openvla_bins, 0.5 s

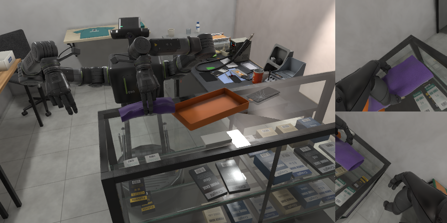R -354 -16 931, 15 82 56, 42 46 -78, 41, tips 15 19 124, 23 74 125, 6 75 125, -10 41 66, -21 39 60. L -84 -23 977, 5 84 54, -27 -51 82, 72, tips 15 -3 125, 24 -91 125, 7 -90 125, -10 -43 56, -22 -42 51. Base. Camera 586, -5 -84 -54

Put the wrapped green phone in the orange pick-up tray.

128 128 128 128 128 128 109 128 128 128 128 128 128 128 128 128 128 128 128 128 128 128 213 112 147 127 111 117 152 128 128 128 128 128 128 128 128 128 128 128 128 128 128 128 128 128 128
